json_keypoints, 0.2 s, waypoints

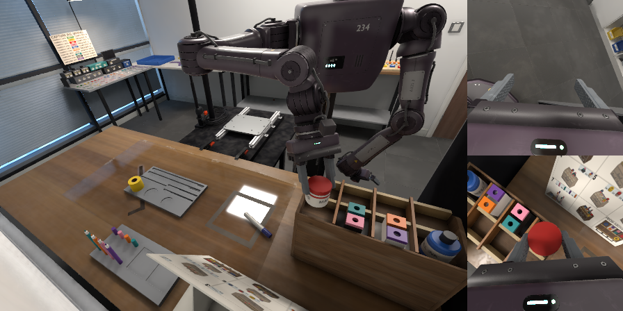R 523 -138 1190, 45 16 -88, 31 -95 -1, 55. L 18 271 723, -20 66 -72, 71 61 36, 110. Base. Camera 906 -270 1576, -79 -13 -60, -9 99 -10
{"right": {"points": [468.8, -156.9, 1295.7, 511.9, -102.5, 1190.9, 534.7, -173.7, 1190.0]}, "left": {"points": [42.4, 191.6, 809.8, 64.4, 310.5, 746.5, -28.2, 231.8, 700.1]}, "base": [0.0, 0.0, 0.000]}

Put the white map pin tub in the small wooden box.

{"right": {"points": [468.5, -150.8, 1286.8, 512.4, -99.1, 1182.6, 535.4, -159.8, 1182.5]}, "left": {"points": [42.4, 191.7, 810.8, 63.5, 310.3, 746.7, -28.0, 230.4, 700.5]}, "base": [-0.2, 0.1, 0.000]}
